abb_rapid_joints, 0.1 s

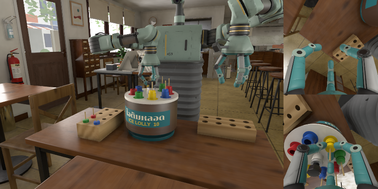R joints 84 32 -80 131 -132 122 125, 359 -105 942, 0 0 -100, -36 93 0, 21, tips 0 -20 144, 15 9 143, -15 9 143. L joints 111 33 -113 77 -102 100 -105, 579 241 1008, 0 0 -100, -39 -92 0, 56, tips 0 36 147, 31 -18 147, -31 -18 147. Torso joints 340. Base. Camera 1276 108 1129, -93 -26 -25, -27 96 -1
T_ROB_R: MoveAbsJ [84.2,31.6,-79.6,130.6,-131.6,122.3,125.2], vmax, fine, tool0;
T_ROB_R: g_MoveTo 20.8;
T_ROB_R: Set_thumb [0.0,-19.8,143.9];
T_ROB_R: Set_index [15.1,8.7,143.0];
T_ROB_R: Set_middle [-15.4,9.1,142.8];
T_ROB_L: MoveAbsJ [110.8,33.4,-112.8,77.4,-101.6,100.5,-104.6], vmax, fine, tool0;
T_ROB_L: g_MoveTo 56.2;
T_ROB_L: Set_thumb [0.0,36.2,146.6];
T_ROB_L: Set_index [31.5,-18.0,146.6];
T_ROB_L: Set_middle [-31.1,-17.8,146.7];
Set_torso [340.4];
Set_base [0.0,0.0,0.0];

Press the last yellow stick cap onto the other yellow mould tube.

T_ROB_R: MoveAbsJ [84.5,31.6,-79.4,130.7,-131.1,122.6,125.2], vmax, fine, tool0;
T_ROB_R: g_MoveTo 6.1;
T_ROB_R: Set_thumb [0.0,-9.4,139.7];
T_ROB_R: Set_index [3.9,1.9,137.7];
T_ROB_R: Set_middle [-3.5,1.3,137.1];
T_ROB_L: MoveAbsJ [111.0,33.5,-112.8,77.6,-101.6,100.5,-104.5], vmax, fine, tool0;
T_ROB_L: Set_thumb [0.0,36.0,146.9];
T_ROB_L: Set_index [31.1,-17.6,146.6];
T_ROB_L: Set_middle [-30.6,-17.9,146.7];
Set_base [-0.1,-0.1,0.0];
